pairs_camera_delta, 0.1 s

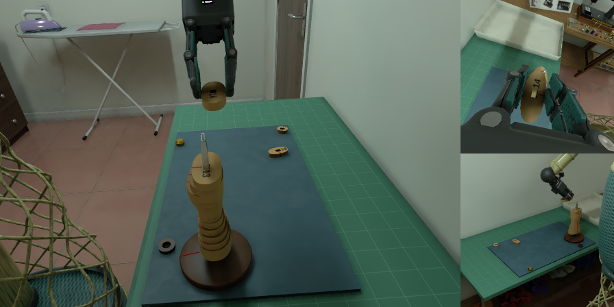R -27 -112 471, 7 97 -21, -100 6 -1, 39. Camera 498, -5 -84 -54

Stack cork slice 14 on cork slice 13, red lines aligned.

position x=-10 y=+10 z=-54 rotation rx=-0.4 ry=-0.2 rz=+0.3 grip=-6
